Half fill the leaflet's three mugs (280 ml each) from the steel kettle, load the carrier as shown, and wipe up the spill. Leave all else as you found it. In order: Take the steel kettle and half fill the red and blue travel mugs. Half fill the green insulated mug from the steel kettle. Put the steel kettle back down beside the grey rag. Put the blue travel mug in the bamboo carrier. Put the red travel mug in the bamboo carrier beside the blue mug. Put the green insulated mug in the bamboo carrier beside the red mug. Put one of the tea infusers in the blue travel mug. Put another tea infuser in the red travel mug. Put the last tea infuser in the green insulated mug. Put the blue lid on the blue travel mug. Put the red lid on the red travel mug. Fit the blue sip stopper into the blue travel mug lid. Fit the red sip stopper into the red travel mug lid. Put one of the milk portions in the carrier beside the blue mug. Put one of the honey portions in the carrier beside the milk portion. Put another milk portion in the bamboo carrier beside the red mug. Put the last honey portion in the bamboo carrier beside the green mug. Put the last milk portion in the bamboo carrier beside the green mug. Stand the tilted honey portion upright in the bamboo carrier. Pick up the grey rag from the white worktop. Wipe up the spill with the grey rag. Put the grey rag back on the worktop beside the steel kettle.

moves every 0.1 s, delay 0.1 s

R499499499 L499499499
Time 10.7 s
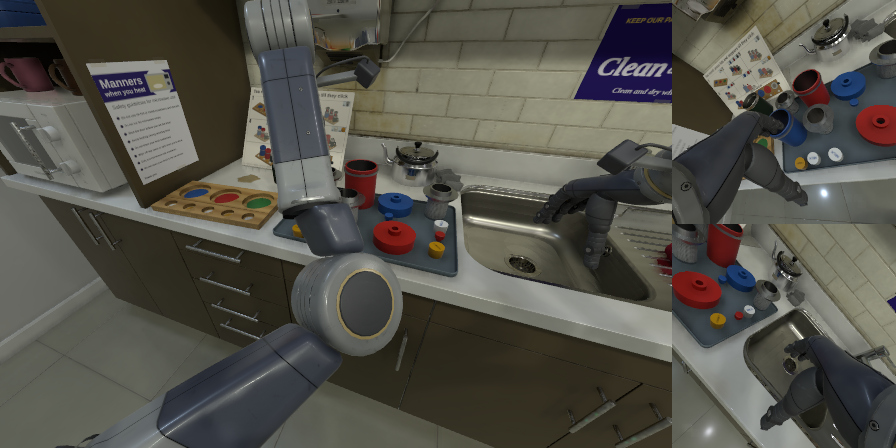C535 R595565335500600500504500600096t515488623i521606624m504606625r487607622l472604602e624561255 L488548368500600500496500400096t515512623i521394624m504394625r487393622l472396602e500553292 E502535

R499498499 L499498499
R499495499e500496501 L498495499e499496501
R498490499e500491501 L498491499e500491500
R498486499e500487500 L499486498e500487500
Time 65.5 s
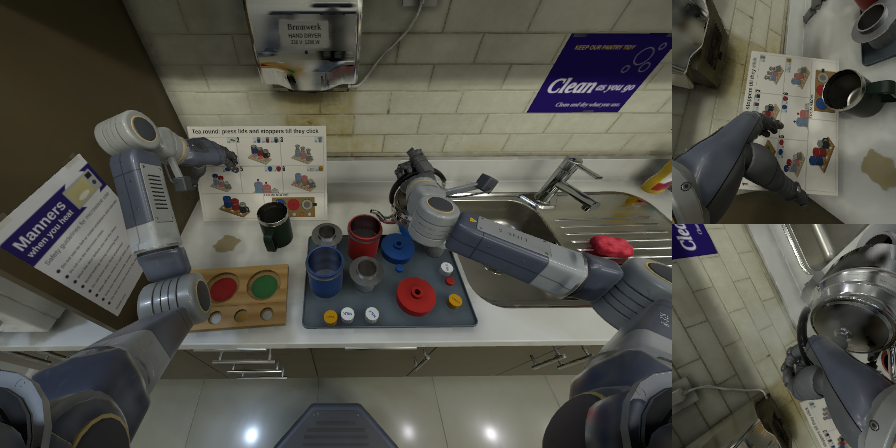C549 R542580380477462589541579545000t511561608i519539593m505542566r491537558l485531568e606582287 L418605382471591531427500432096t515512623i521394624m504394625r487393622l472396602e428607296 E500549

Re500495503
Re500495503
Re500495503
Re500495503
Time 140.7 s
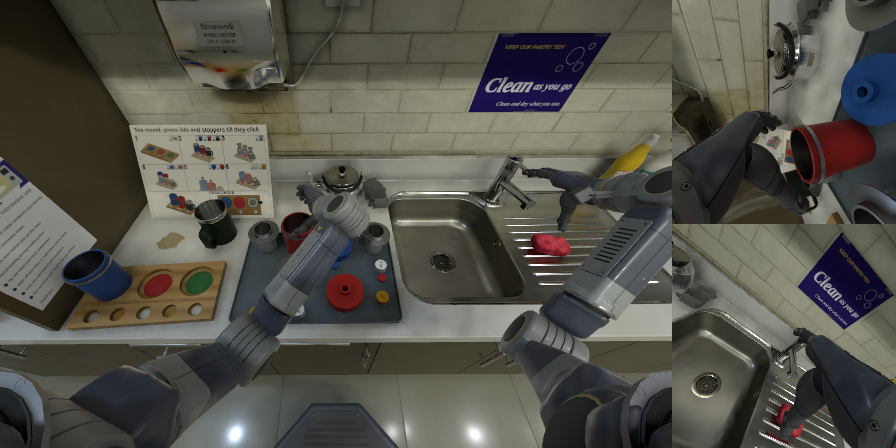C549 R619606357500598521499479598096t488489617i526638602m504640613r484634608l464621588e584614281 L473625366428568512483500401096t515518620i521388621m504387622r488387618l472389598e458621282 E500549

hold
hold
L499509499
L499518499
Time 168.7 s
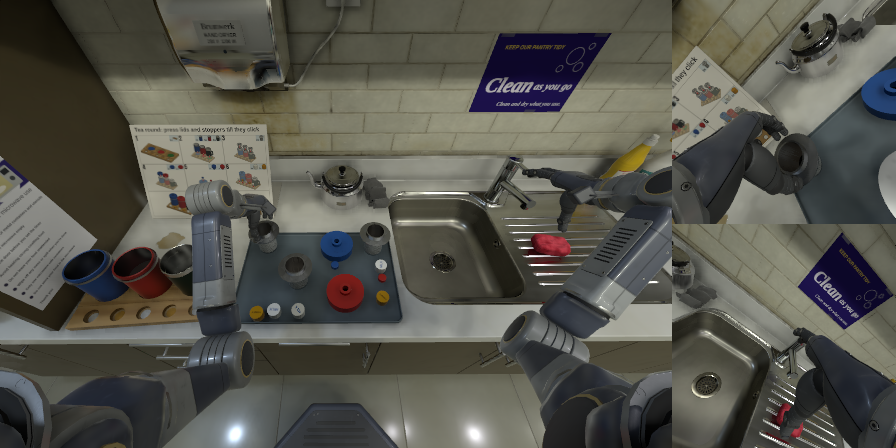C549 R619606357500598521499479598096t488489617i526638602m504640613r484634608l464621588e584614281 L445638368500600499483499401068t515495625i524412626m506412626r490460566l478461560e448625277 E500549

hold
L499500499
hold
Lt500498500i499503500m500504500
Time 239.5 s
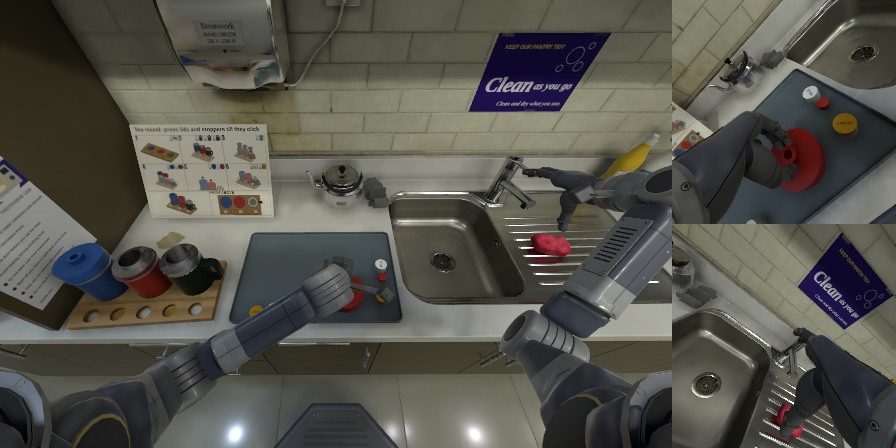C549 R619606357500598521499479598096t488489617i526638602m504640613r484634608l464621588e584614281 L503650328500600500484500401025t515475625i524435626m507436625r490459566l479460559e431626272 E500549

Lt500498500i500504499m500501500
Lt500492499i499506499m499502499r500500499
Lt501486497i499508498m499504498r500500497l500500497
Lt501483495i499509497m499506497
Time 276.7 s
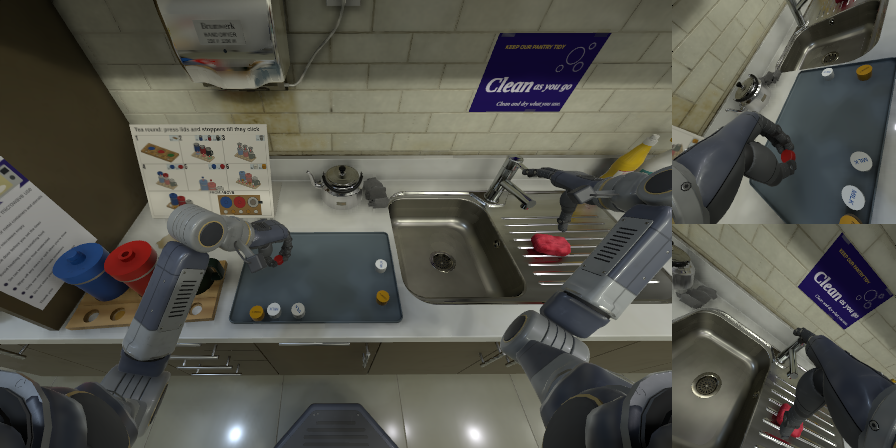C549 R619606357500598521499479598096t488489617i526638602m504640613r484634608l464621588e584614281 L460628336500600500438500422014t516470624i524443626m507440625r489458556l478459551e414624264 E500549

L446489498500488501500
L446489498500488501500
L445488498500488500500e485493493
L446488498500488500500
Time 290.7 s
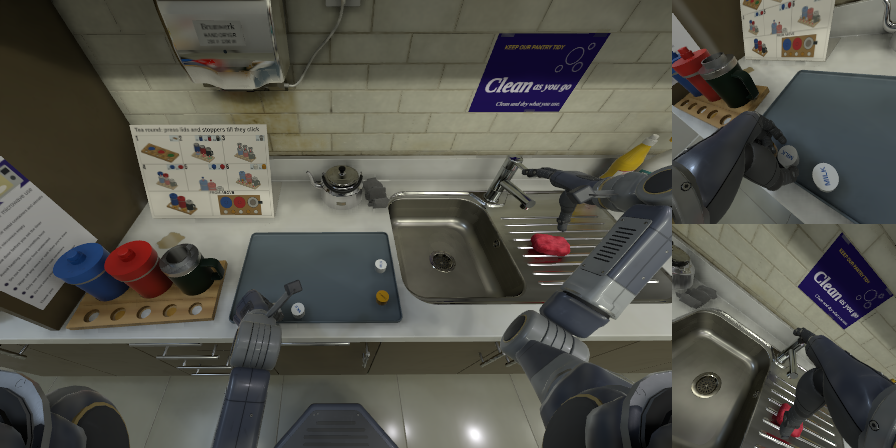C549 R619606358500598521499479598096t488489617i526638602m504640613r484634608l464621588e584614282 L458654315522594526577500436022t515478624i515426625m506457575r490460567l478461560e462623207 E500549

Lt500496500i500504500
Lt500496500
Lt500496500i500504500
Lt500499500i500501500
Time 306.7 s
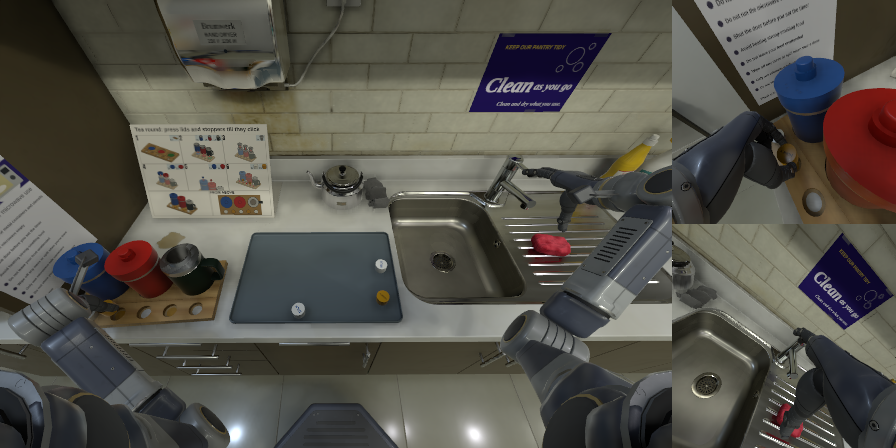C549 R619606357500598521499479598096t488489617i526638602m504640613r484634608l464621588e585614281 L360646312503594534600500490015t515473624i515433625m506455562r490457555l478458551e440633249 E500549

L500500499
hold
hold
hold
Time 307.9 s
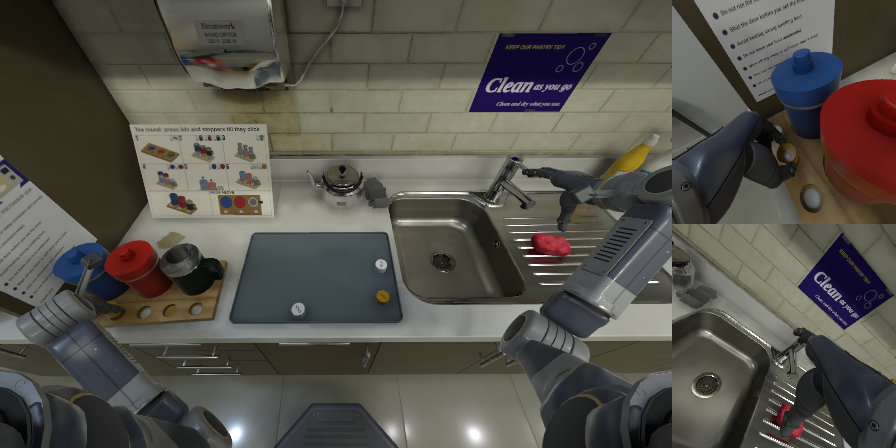C549 R619606357500598521499479598096t488489617i526638602m504640613r484634608l464621588e585614281 L361649312504594534600500490014t515473624i515433625m506455562r490457555l478458551e442634247 E500549

L499509499
L499509499
hold
L500501499
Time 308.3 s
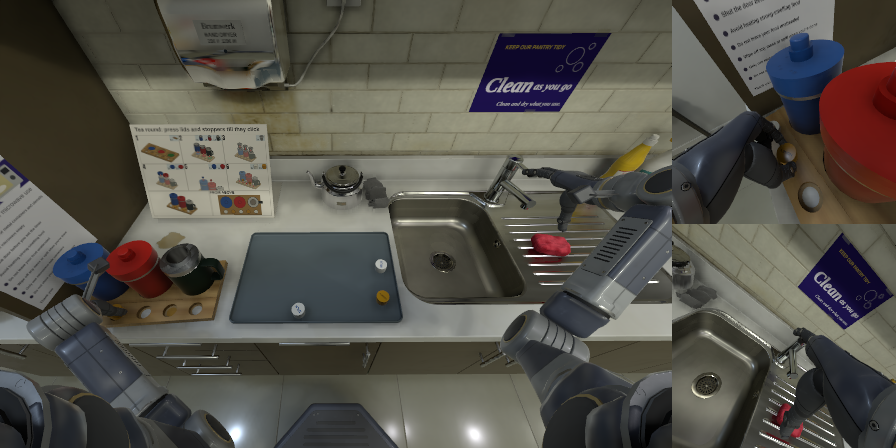C549 R619606357500598521499479598096t488489617i526638602m504640613r484634608l464621588e585614281 L361653312504594534600500490014t515472624i515433625m506455562r490457555l478458551e443634247 E500549

hold
hold
L500500499t500494499i501506499
Lt500501500i500501500
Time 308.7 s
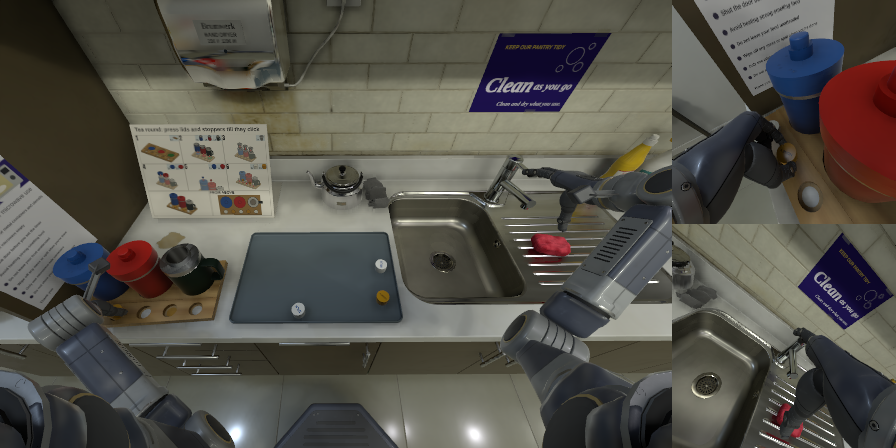C549 R619606357500598521499479598096t488489617i526638602m504640613r484634608l464621588e585614281 L361653312504594534600500490013t515472624i515433625m506455562r490457555l478458551e443634246 E500549

Lt500502500i500498500
Lt500503500i500497500
Lt500503500i500496500
Lt500507500i500492500m500501503r500501502l500501501
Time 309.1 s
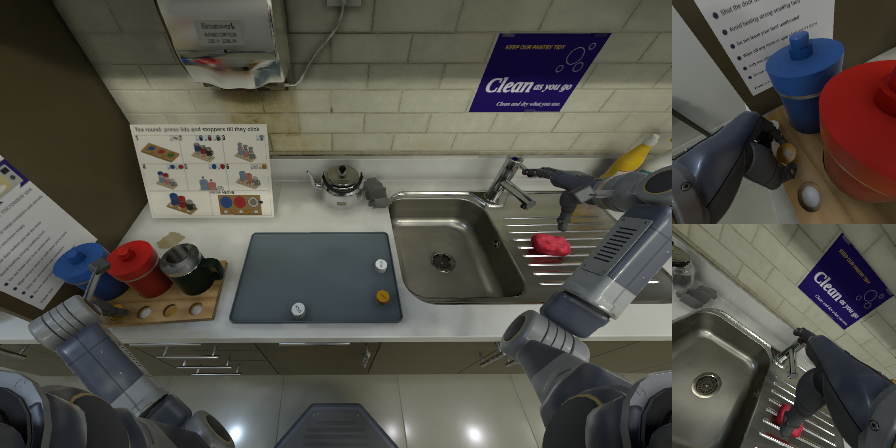C549 R619606357500598521499479598096t488489617i526638602m504640613r484634608l464621588e585614281 L361653312504594534600500490018t515475624i515430625m506455562r490457555l478458551e443634246 E500549

Lt500507500m500502507r501504503l500500503
Lt500506500m500502507r500501505l500501503
Lm500501507r500501504l501502506
Lm500500505r500500507
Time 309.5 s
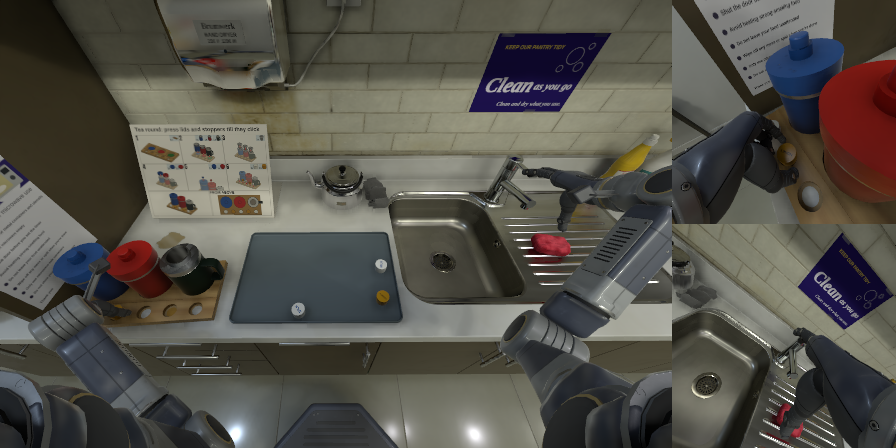C549 R619606357500598521499479598096t488489617i526638602m504640613r484634608l464621588e585614281 L361653312504594534600500490028t515482624i515423625m506457570r490459560l478460555e443634246 E500549

Lt500501500m500500504
hold
Ll500500502
Lr500500501
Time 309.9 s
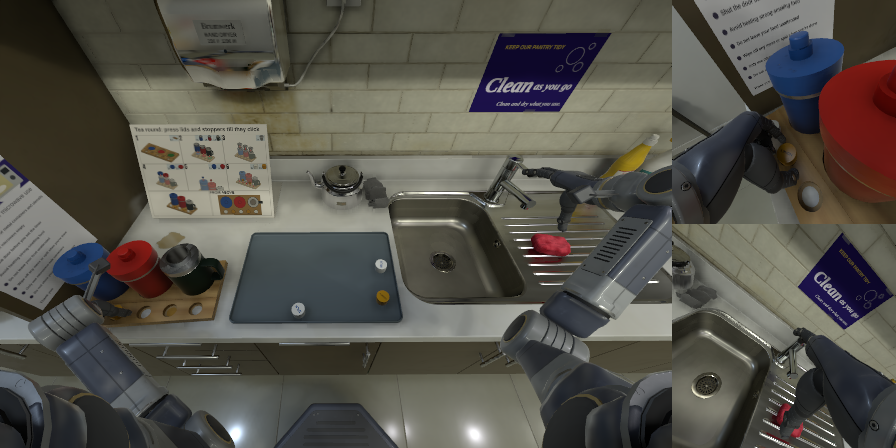C549 R619606357500598521499479598096t488489617i526638602m504640613r484634608l464621588e585614281 L361653312504594534600500490028t515483624i515423625m506457574r490460565l478461558e443634246 E500549

L501495499
L503486499500501500500
L514482499500503500500
L530484500500506500500
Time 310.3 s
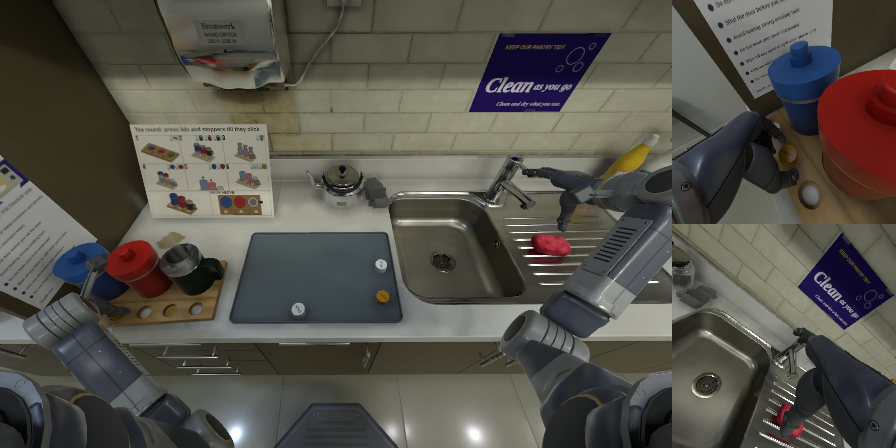C549 R619606357500598521499479598096t488489617i526638602m504640613r484634608l464621588e585614281 L363649312504594534599500489028t515483624i515423625m506457574r490460566l478461560e443634247 E500549

L544489500500509500500
L550494500500510500500
L553499500500510500500
L553500500500511499500
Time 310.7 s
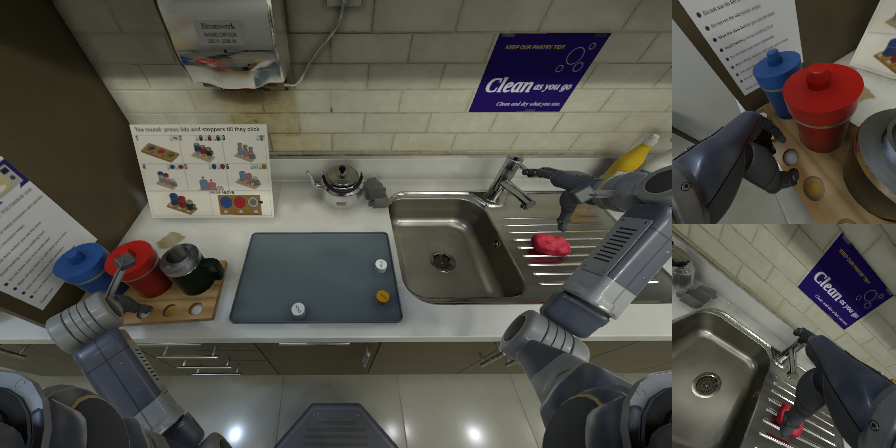C549 R619606357500598521499479598096t488489617i526638602m504640613r484634608l464621588e584614281 L382645313508594533597500476028t515483624i515423625m506457574r490460566l478461560e449634239 E500549

L553500500500511499500
L552500501500511499500
L552500501501511499500e513491472
L553500501501511500500e511490473
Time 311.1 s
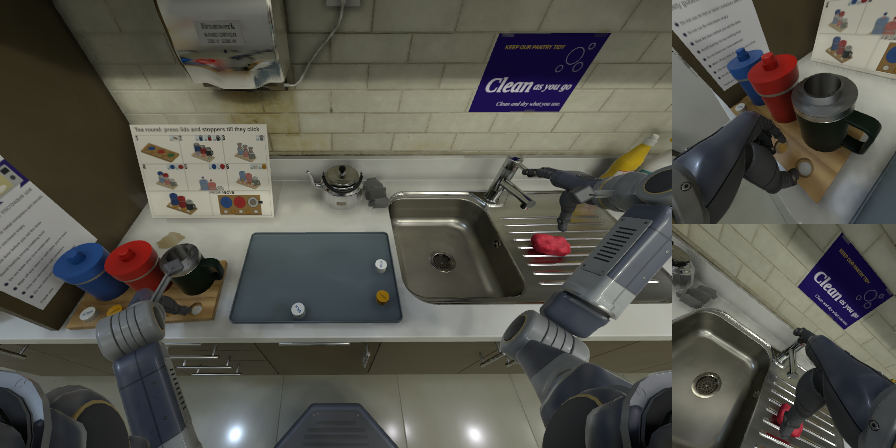C549 R619606358500598521499479598096t488489617i526638602m504640613r484634608l464621588e584614281 L406645313513594531592500461028t515483624i515423625m506457574r490460566l478461560e456631225 E500549

L553500500500510500500
L553500500500511499500
L552500500500511499500
L552501501500511499500
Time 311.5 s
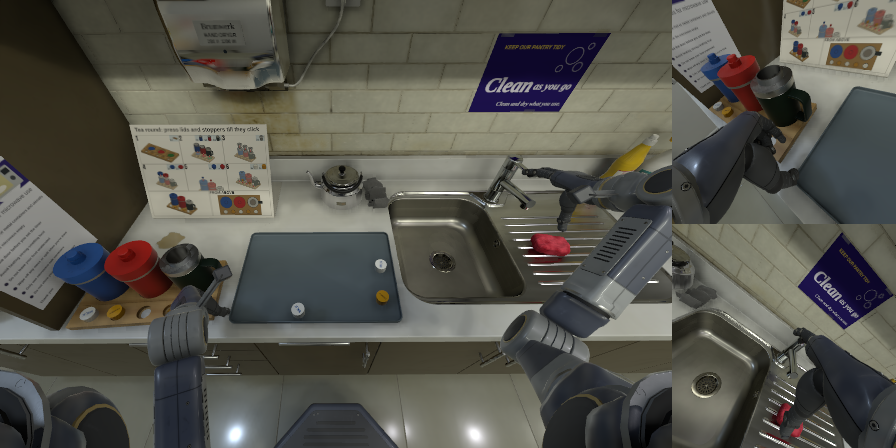C549 R619606358500598521499479598096t488489617i526638602m504640613r484634608l464621588e584614282 L432645314518594528583500445028t515483624i515423625m506457574r490460566l478461560e458626212 E500549

L552500501500510500500
L552500500500510500500
L553500500500511499500
L553500501500511499500
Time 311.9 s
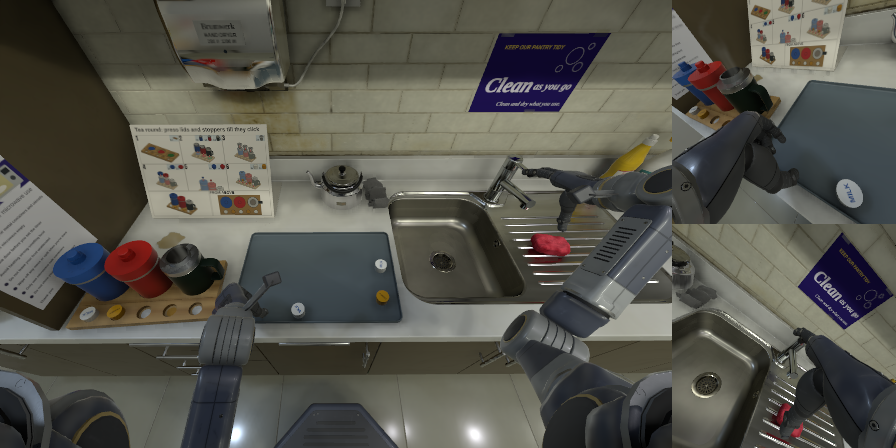C549 R619606358500598521499479598096t488489617i526638602m504640613r484634608l464621588e584614282 L453645314522594526575500434028t515483624i515423625m506457574r490460566l478461560e455626210 E500549

L547500501500510499500
L538500500500508500500
L525500500500506500500
L511500499
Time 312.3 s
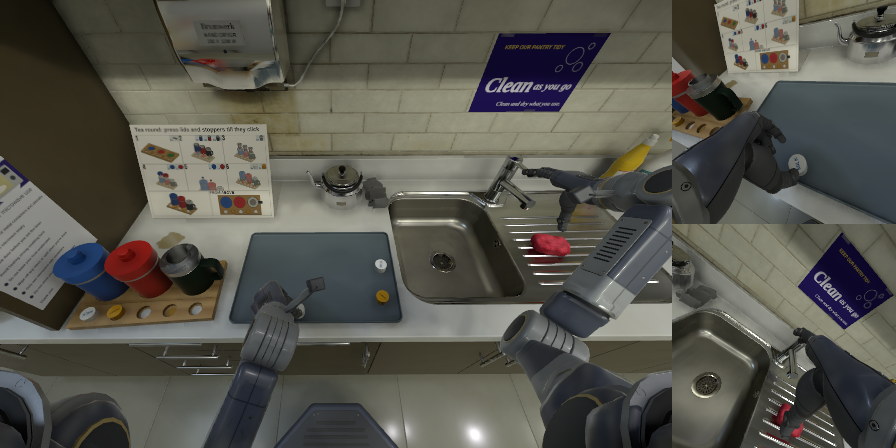C549 R619606358500598521499479598096t488489617i526638602m504640613r484634608l464621588e584614281 L472646315525594523566501425028t515483624i515423625m506457574r490460566l478461560e449629215 E500549

hold
hold
hold
hold
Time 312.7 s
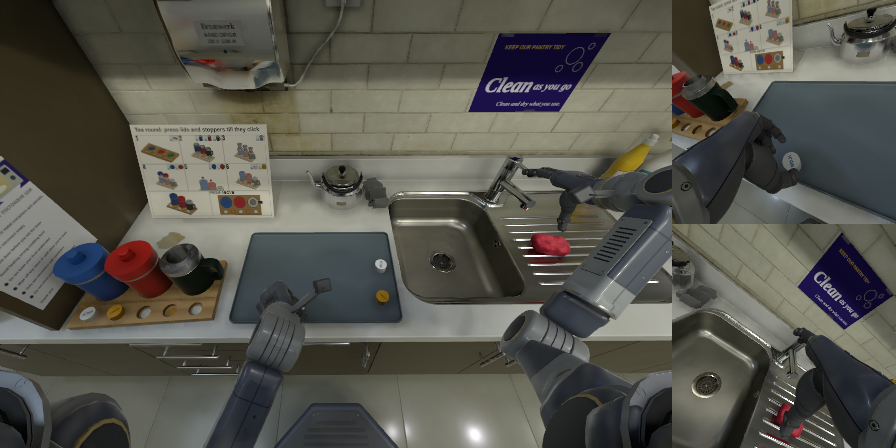C549 R619606358500598521499479598096t488489617i526638602m504640613r484634608l464621588e584614282 L474646315526594522565500424028t515483624i515423625m506457574r490460566l478461560e449629216 E500549

hold
hold
L498499499
hold
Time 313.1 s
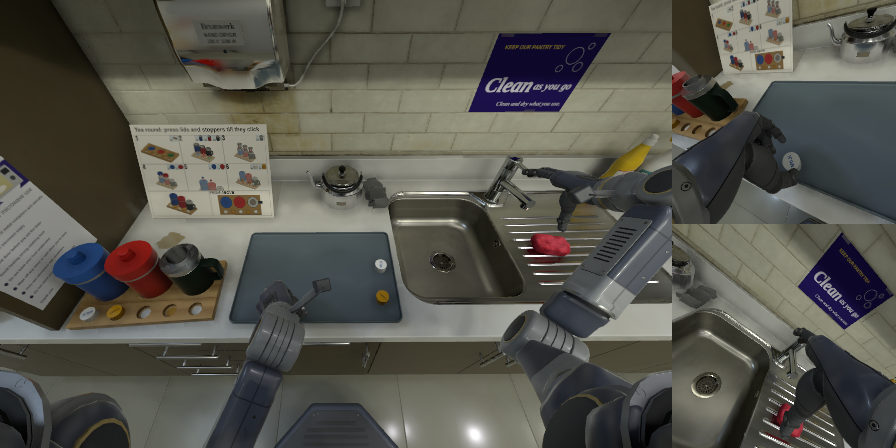C549 R619606358500598521499479598096t488489617i526638602m504640613r484634608l464621588e584614281 L474645315526594522565500424028t515483624i515423625m506457574r490460566l478461560e449629216 E500549

hold
L499500499
hold
L499502499
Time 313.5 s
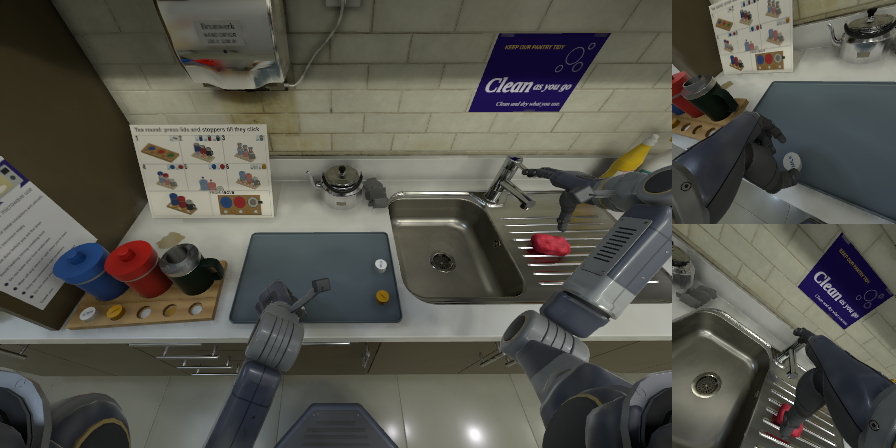C549 R619606358500598521499479598096t488489617i526638602m504640613r484634608l464621588e584614281 L474645315526594522565500424028t515483624i515423625m506457574r490460566l478461560e449629216 E500549

L499509499
L499517499
L499520499
L499517499
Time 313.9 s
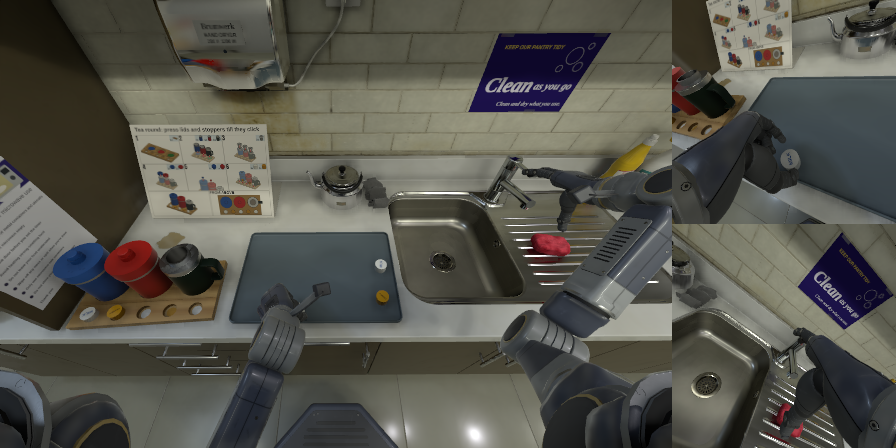C549 R619606358500598521499479598096t488489617i526638602m504640613r484634608l464621588e584614281 L474652315526594522565500424028t515483624i515423625m506457574r490460566l478461560e450628213 E500549

L499509499
L499503499
hold
hold
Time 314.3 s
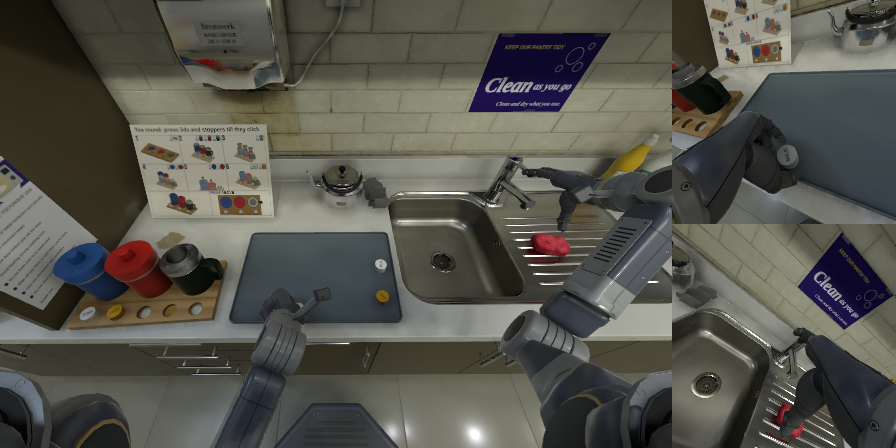C549 R619606358500598521499479598096t488489617i526638602m504640613r484634608l464621588e584614281 L474654315526594522565500424028t515483624i515423625m506457574r490460566l478461560e450627212 E500549

Lt500496500i500504500
Li500505500
Lt500496500
Lt500497500i500505500
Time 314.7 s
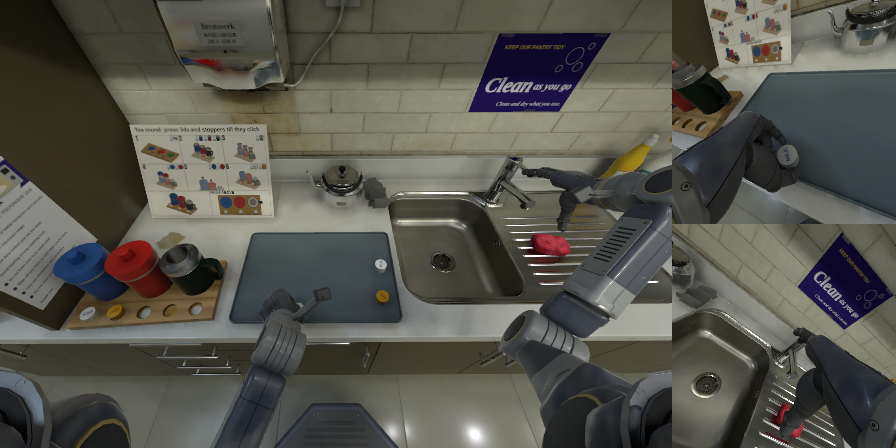C549 R619606358500598521499479598096t488489617i526638602m504640613r484634608l464621588e584614281 L474654315526594522565500424024t515480624i515426625m506457574r490460566l478461560e450627211 E500549

Lt500497500i500505500
Lt500497500
Lt500497500i500505500
Lt500497500i500505500
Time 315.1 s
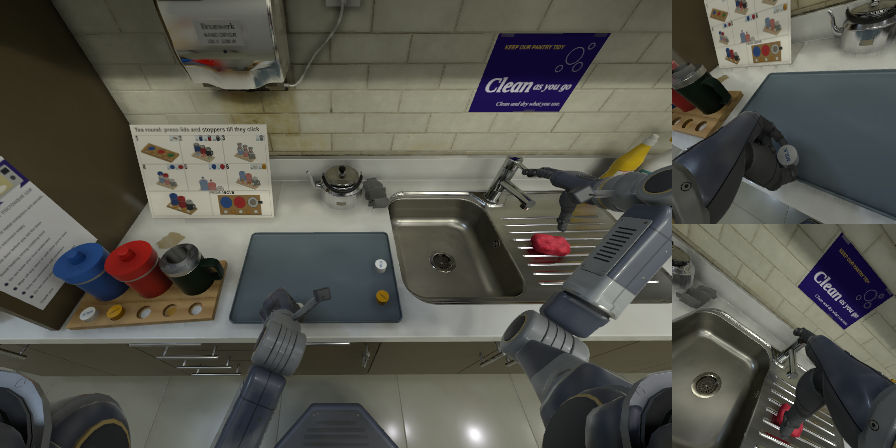C549 R619606358500598521499479598096t488489617i526638602m504640613r484634608l464621588e584614281 L474654315526594522565500424019t515477624i515431625m506457574r490460566l478461560e450627211 E500549

Lt500499500i500502500
Lt501494499i501506498m500500499r500500499l501500499
Lt501488498i502511497m500500497r500500497l501500497
Lt501486497i502513496
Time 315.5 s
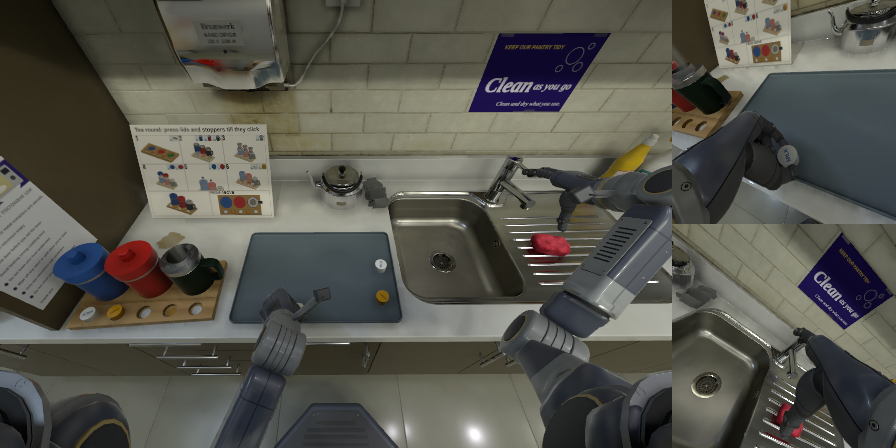C549 R619606358500598521499479598096t488489617i526638602m504640613r484634608l464621588e584614281 L474654315526594522565500424017t515477624i515433625m506457573r490460566l479461559e450627212 E500549

Lt501485497i501513497m500500497r500500497
Lm500500497r500500497l501499497
Lm500500497
Li502514496m500500497r500500497
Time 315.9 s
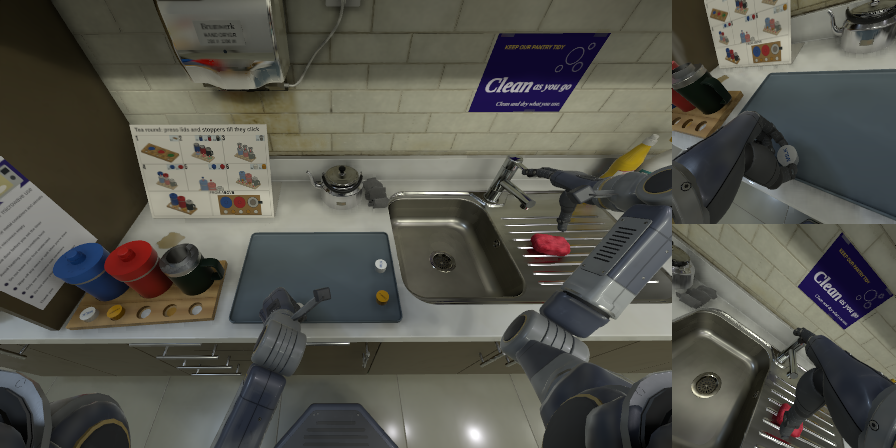C549 R619606358500598521499479598096t488489617i526638602m504640613r484634608l464621588e584614281 L474654315526594522565500424016t515475624i515433625m506457569r490460562l479460556e450627211 E500549

Lm500500497r500500497l500500498
L499498499
L497491499500499500500m500500497r500499497l500500498
L492483499500498500500
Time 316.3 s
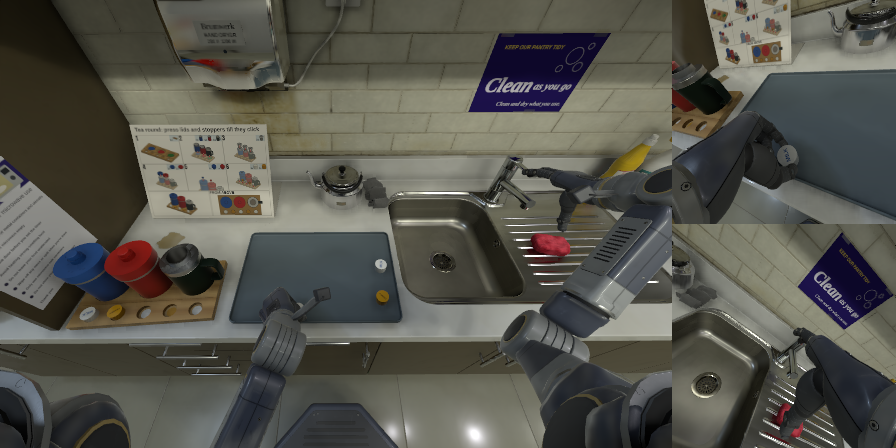C549 R619606358500598521499479598096t488489617i526638602m504640613r484634608l464621588e584614281 L473654315526594522565500424016t515476624i515433625m507457566r491460559l479460553e450627212 E500549

L478482499500495499500
L463485499500492499500m500499498r499499499l500499499
L453491498500490500500
L449496498500489500500
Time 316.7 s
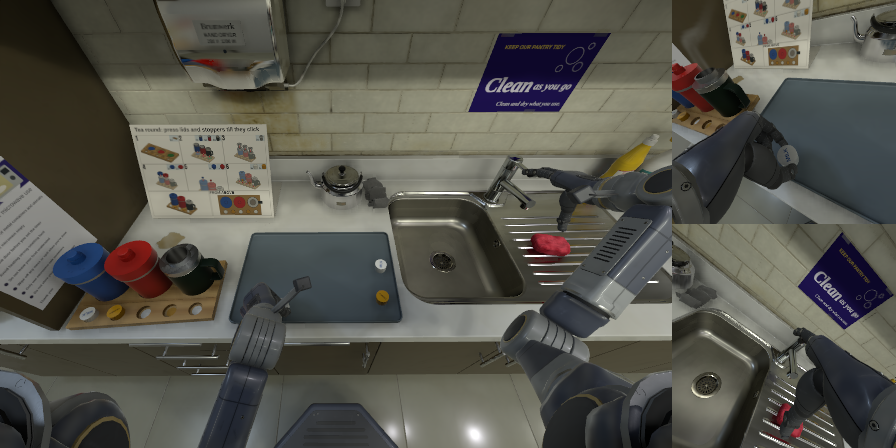C549 R619606358500598521499479598096t488489617i526638602m504640613r484634608l464621588e584614281 L462647315524594524571500430016t515476624i515433625m507456563r490459557l479459552e451627212 E500549

L447499498500488500500m500499500r500499499l500499499
L447499498501488501500
L447499498501488501500
L447499498500488500500
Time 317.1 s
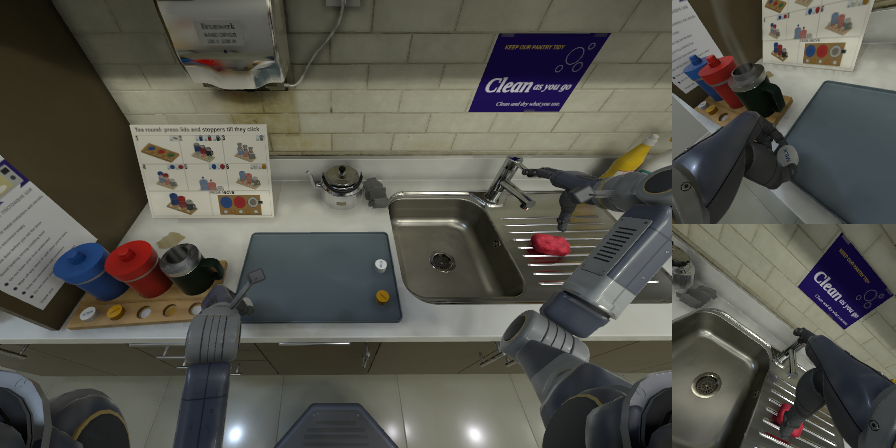C549 R619606358500598521499479598096t488489617i526638602m504640613r484634608l464621588e584614282 L439646314519594528583500444016t515476624i515433625m507455563r490458556l478458551e456626210 E500549

L447499499500488500500
L447499499500488500500
L447499498500488500500
L447499498500488501500
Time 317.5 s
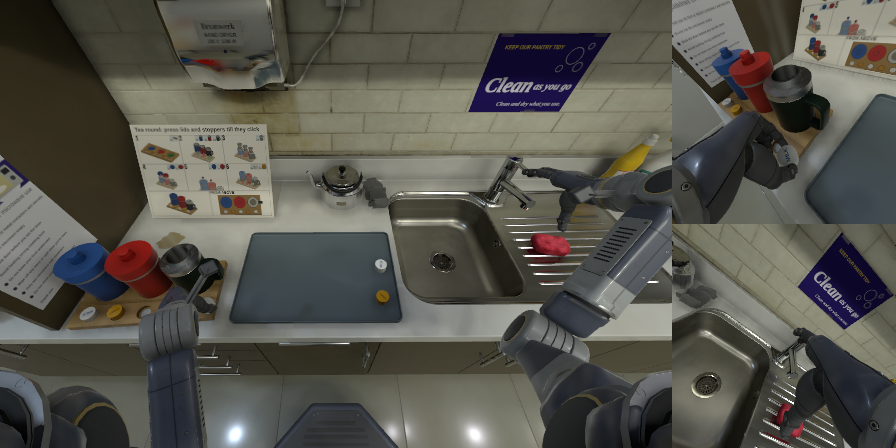C549 R619606358500598521499479598096t488489617i526638602m504640613r484634608l464621588e584614281 L416646314514594531591500459017t515476624i515433625m507455563r490458556l478458551e458629218 E500549

L448499498500488501500
L448499498500488500500
L447499498500488500500
L449499498500488500500
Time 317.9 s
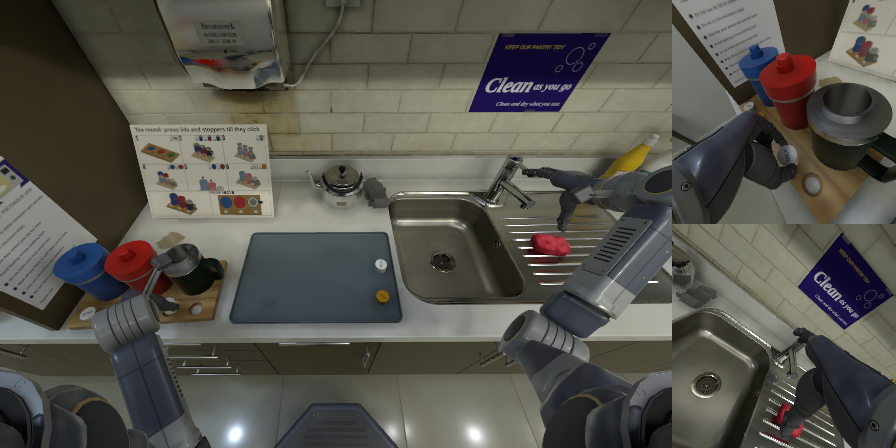C549 R619606358500598521499479598096t488489617i526638602m504640613r484634608l464621588e584614281 L390646314508594533598499479017t515476624i515433625m507455563r490458556l478458551e453633233 E500549

L458501498500490501500
L469502499500492501500
L483501499
L494500498
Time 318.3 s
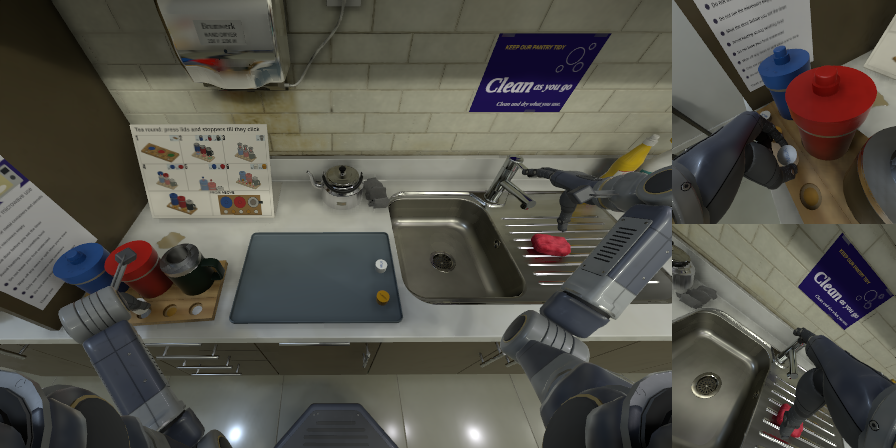C549 R619606357500598521499479598096t488489617i526638602m504640613r484634608l464621588e585614281 L377646314504594534599500490017t515476624i515433625m507455563r490458556l478458551e448634240 E500549

hold
hold
hold
hold
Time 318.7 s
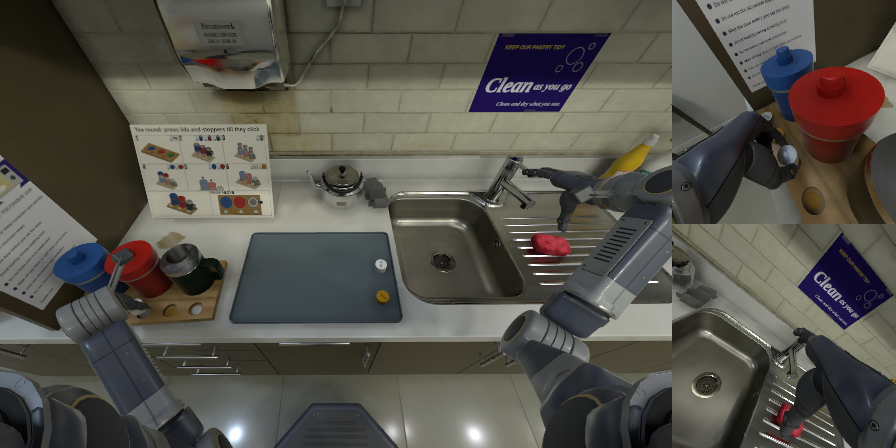C549 R619606357500598521499479598096t488489617i526638602m504640613r484634608l464621588e584614281 L376646313503594534599500490017t515476624i515433625m507455563r490458556l478458551e448634240 E500549

hold
L500504500
L500509500
L500511499
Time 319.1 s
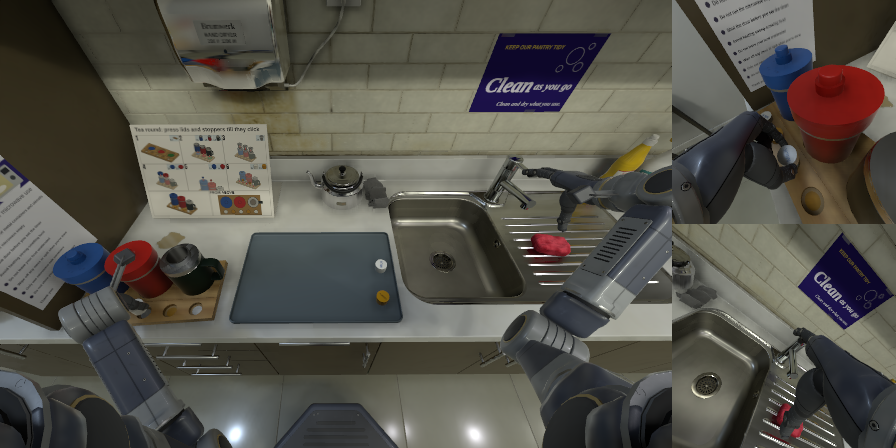C549 R619606358500598521499479598096t488489617i526638602m504640613r484634608l464621588e585614281 L376648314503594534599500490017t515476624i515433625m507455563r490458556l478458551e448634240 E500549

L499510499
L499509499500499500500
L500509499
L500506499
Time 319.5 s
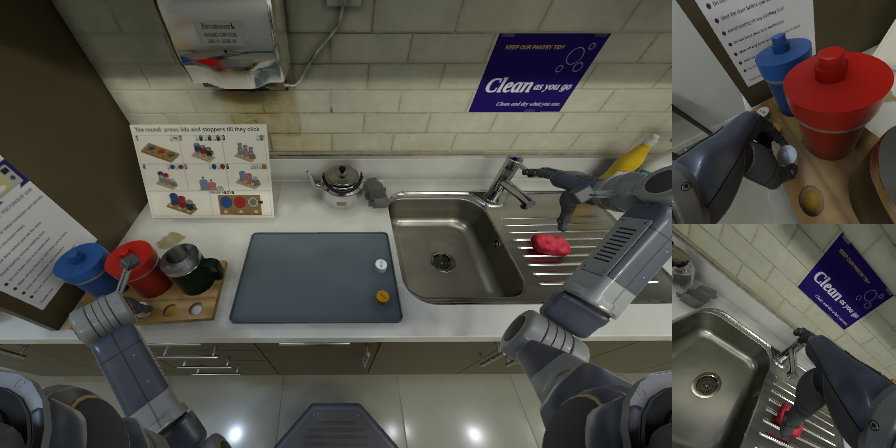C549 R619606358500598521499479598096t488489617i526638602m504640613r484634608l464621588e585614281 L376652314503594534600500491017t515476624i515433625m507455563r490458556l478458551e449634239 E500549

hold
hold
Lt500489498i501510498r500499500
Lt500496499i500503499r500499500
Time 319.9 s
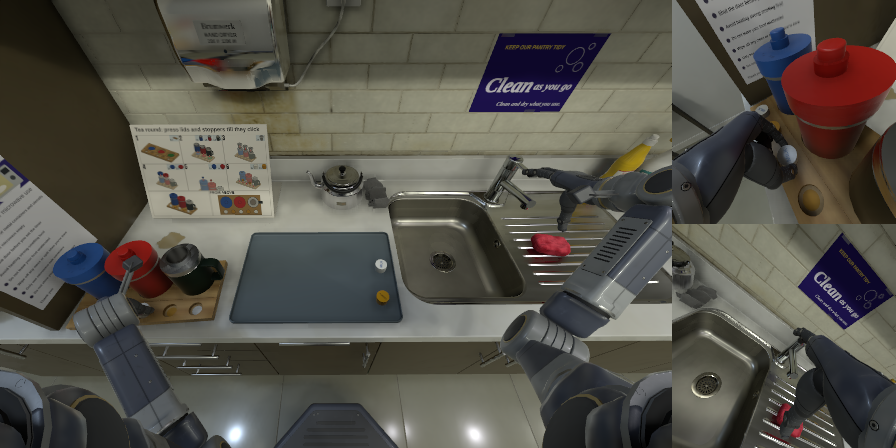C549 R619606358500598521499479598096t488489617i526638602m504640613r484634608l464621588e584614281 L376653314503594534600500491017t515476624i515433625m507455563r490458556l478458551e450634238 E500549

Lt500501500i500499500r500501500
Lt500502500i500498500r500501500
Lt500503500i500497500
Lt500504500i500496500
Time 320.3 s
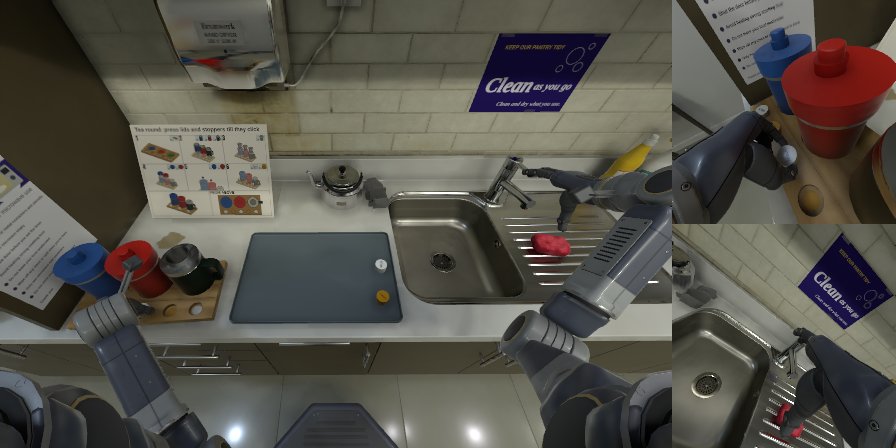C549 R619606358500598521499479598096t488489617i526638602m504640613r484634608l464621588e584614281 L376653314503594534600500491020t515478624i515431625m507455563r490458556l478458551e450634238 E500549

Lt500507500i500493500m500501505r500500503l500502504
Lt500505500m500500506r500501503l500501503
Li500496500m500500506r500501507l501502506
Lm500500506
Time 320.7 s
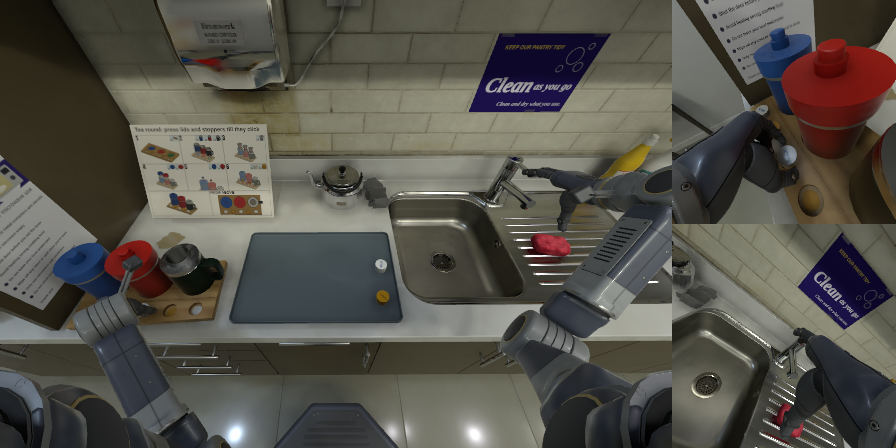C549 R619606358500598521499479598096t488489617i526638602m504640613r484634608l464621588e584614281 L376653314503594534600500491029t515484624i515424625m507455569r490459560l478460554e450634238 E500549

Ll500500503
Lm500501504r500501503l500500502
Lr500500502l500500502
Lr500500502
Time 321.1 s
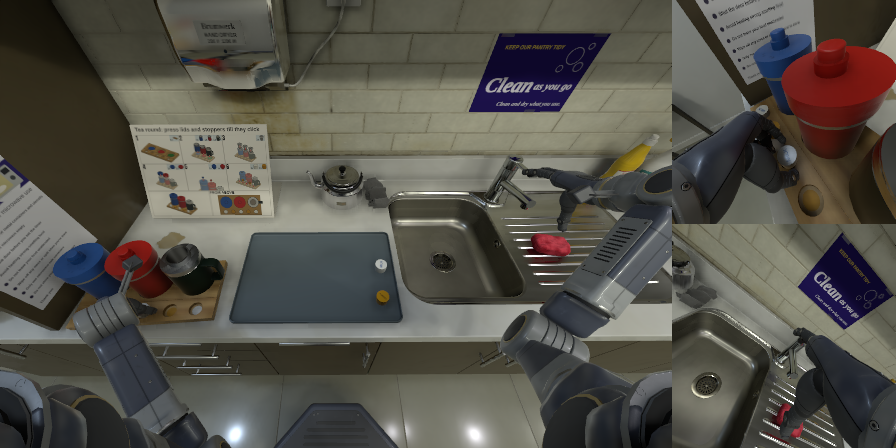C549 R619606358500598521499479598096t488489617i526638602m504640613r484634608l464621588e584614281 L376653314503594534600500491029t515484624i515423625m507456573r490460564l478460558e450634238 E500549

L500498499
L501490499500501500500
L505482499
L521483500500504500500
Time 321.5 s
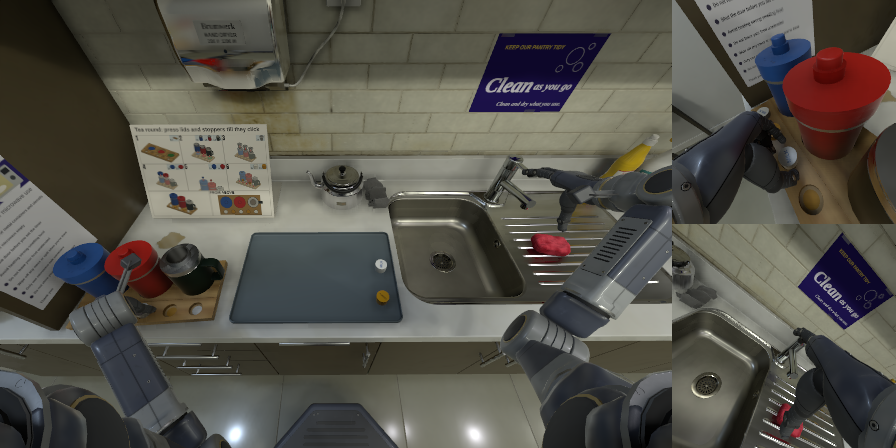C549 R619606358500598521499479598096t488489617i526638602m504640613r484634608l464621588e585614281 L377649314503594534599500490029t515484624i515423625m507456574r490460566l479461559e449634239 E500549

L538487501500507500500
L549493502500509500500
L553498502500510499500
L555500503500510499500
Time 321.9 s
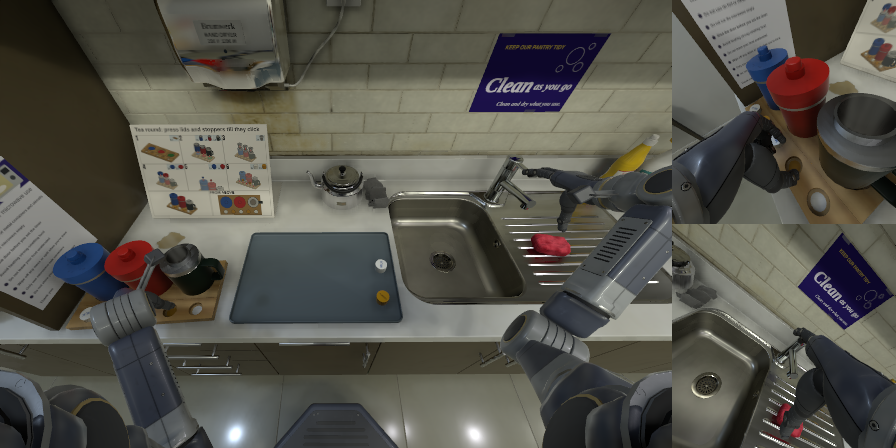C549 R619606357500598521499479598096t488489617i526638602m504640613r484634608l464621588e584614281 L397645315507594533597500477029t515484624i515423625m507456574r490460566l479461559e454632230 E500549

L554500503500510500500
L554500503500510500500e505494479
L554500503500510499500
L554500503500510499500
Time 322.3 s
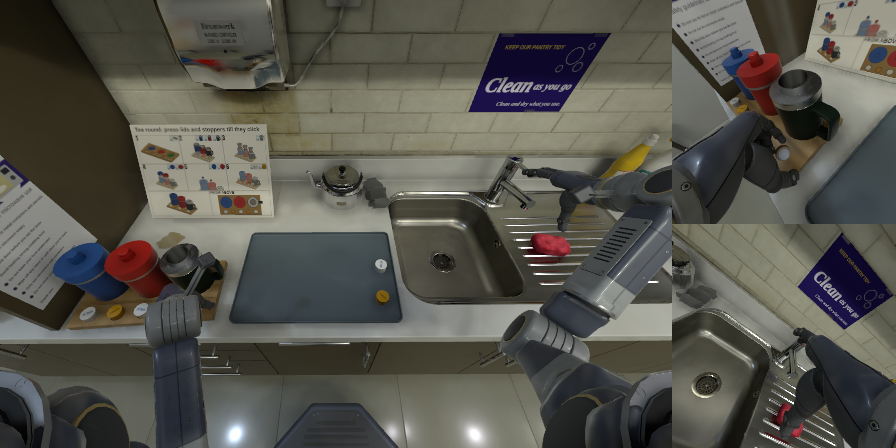C549 R619606358500598521499479598096t488489617i526638602m504640613r484634608l464621588e584614281 L421645317512594532593501463029t515484624i515423625m507456574r490460566l479461559e456630220 E500549

L554501503500510499500
L554500503500510499500
L554500503500510499500
L554500503500510500500
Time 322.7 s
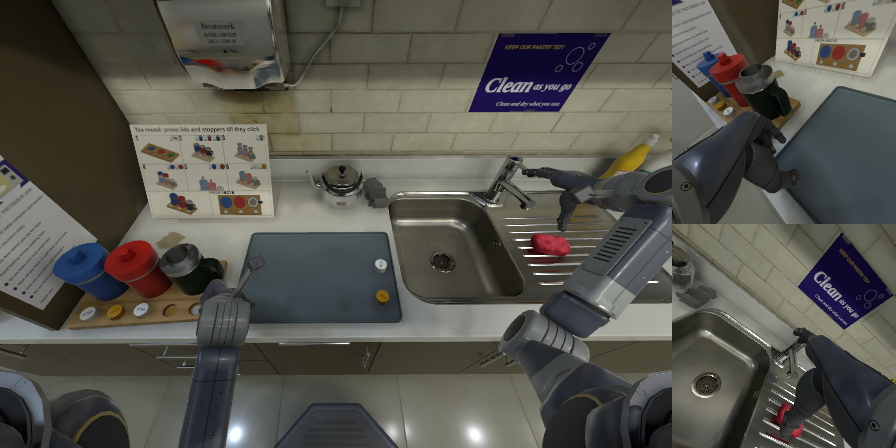C549 R619606358500598521499479598096t488489617i526638602m504640613r484634608l464621588e584614282 L446645318517594530587500450029t515484624i515423625m507456574r490460566l479461559e451630218 E500549

L554500503500510500500
L554500503500510499500
L554500503500511499500
L554500503500511499500
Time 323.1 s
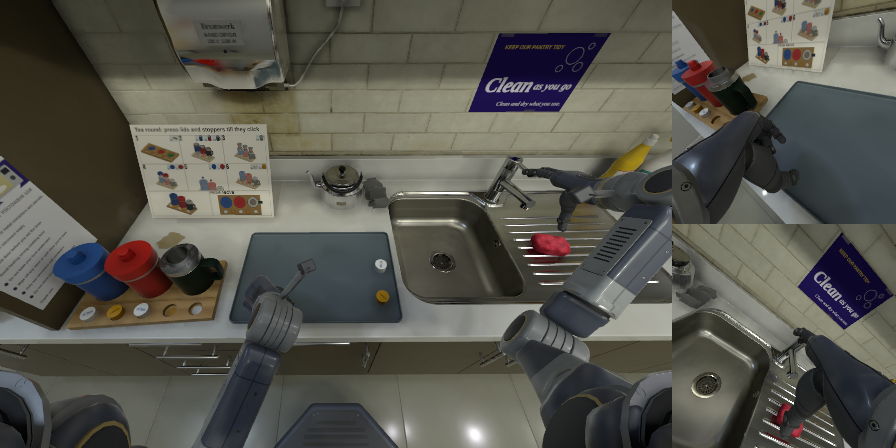C549 R619606358500598521499479598096t488489617i526638602m504640613r484634608l464621588e584614281 L470646320521594527578501437029t515484624i515423625m507456574r490460566l479461559e445632228 E500549

L554500502500510499500
L553499502500510500500
L553499503500510500500
L554499503499510499500
